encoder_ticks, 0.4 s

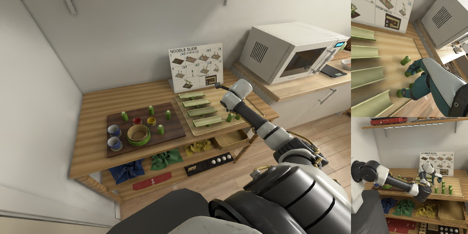R joints 2 57 94 25 -75 64, 424 -605 897, -1 0 -100, 54 -84 -1, 50, tips 15 14 125, 23 79 125, 6 79 125, -10 40 66, -22 39 59. Torso joints 352. Base. Head -29 47. Camera 76 -44 1451, 57 -32 -75, -48 -88 1
2076,2701,3114,2328,1192,2778,50,15,14,125,23,79,125,6,79,125,-10,40,66,-22,39,59,352,0,0,2048,1722,2582

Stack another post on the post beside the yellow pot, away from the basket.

2116,2719,2986,2316,1161,2876,50,15,14,125,23,79,125,6,80,125,-10,40,66,-21,39,59,352,0,0,2048,1723,2582
